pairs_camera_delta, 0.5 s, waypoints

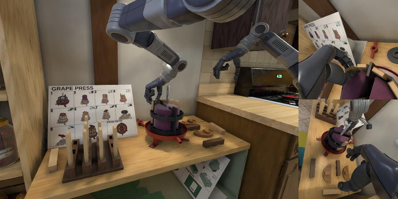R 386 -115 712, -4 97 24, -99 -6 12, 69, tips 15 4 124, 24 89 126, 6 88 125, -10 40 66, -21 39 59. L 22 12 763, -4 97 25, 93 13 -35, 8, tips 15 -35 124, 24 -57 125, 6 -58 125, -10 -42 56, -22 -42 51. Base. Camera 383, 4 -97 -23

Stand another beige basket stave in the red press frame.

R: position x=+0 y=+0 z=+0 grip=+1 thumb thumb_x=+0 thumb_y=-1 thumb_z=+0 index index_x=+0 index_y=+0 index_z=+0 middle middle_x=+0 middle_y=+0 middle_z=+0 ring ring_x=+0 ring_y=+0 ring_z=+0 little little_x=+0 little_y=+0 little_z=+0 | L: position x=-2 y=-20 z=-7 rotation rx=+0.0 ry=+0.0 rz=+0.1 grip=+19 thumb thumb_x=+0 thumb_y=+10 thumb_z=+0 index index_x=+0 index_y=-10 index_z=+0 middle middle_x=+0 middle_y=-9 middle_z=+0 ring ring_x=+0 ring_y=+1 ring_z=+4 little little_x=+1 little_y=+3 little_z=+5 | base forward=+0 left=+1 turn_left=+0.0
